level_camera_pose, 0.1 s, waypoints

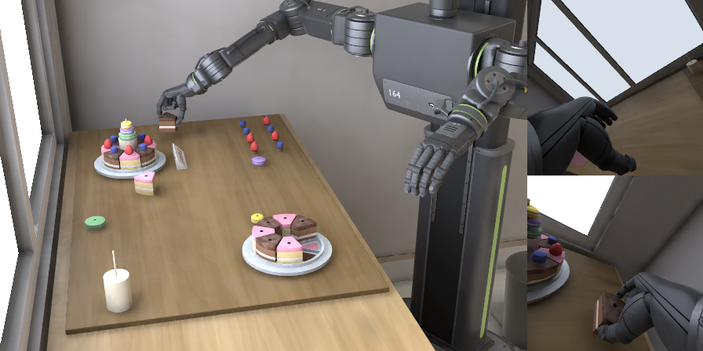R -274 729 1909, -26 96 -9, -91 -21 36, 27, tips 12 12 105, 12 66 105, 5 37 53, -8 34 48, -18 34 43. L 251 531 1061, -26 93 -26, 66 37 66, 60, tips 13 -3 105, 17 -76 105, 4 -75 105, -10 -76 102, -23 -77 91. Base. Camera 803, -1 43 90, 100 1 0
R431682727474596491409479536027t500500500i500500500m500500500r500500500l500500500 L563633515474593474566537566060t500500500i500500500m500500500r500500500l500500500 B500500500

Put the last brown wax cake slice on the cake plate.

R438680714476596486404479516012t501516498i502485497m500500501r500501499l500501500
